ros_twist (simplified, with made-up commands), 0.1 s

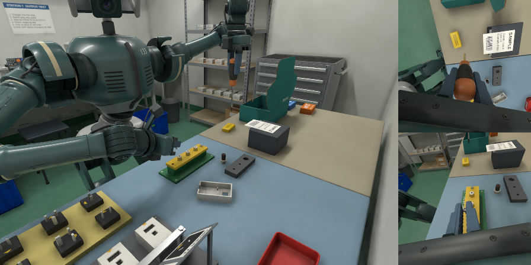R 347 -26 105, -17 88 -45, 98 21 5, 8. L 331 304 270, 0 -1 -100, 94 -34 0, 29. Base. Camera 775 -405 413, -59 68 -43, 76 65 -1

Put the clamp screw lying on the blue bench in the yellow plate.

right_twist: {linear: {x: 0.008, y: -0.069, z: -0.036}, angular: {x: 0.33, y: 0.21, z: -0.19}}
right_gripper: {position: 0.000}
left_twist: {linear: {x: 0.000, y: 0.000, z: 0.000}, angular: {x: 0.00, y: 0.00, z: 0.00}}
left_gripper: {position: 0.000}
cmd_vel: {linear: {x: 0.000, y: 0.000}, angular: {z: 0.00}}
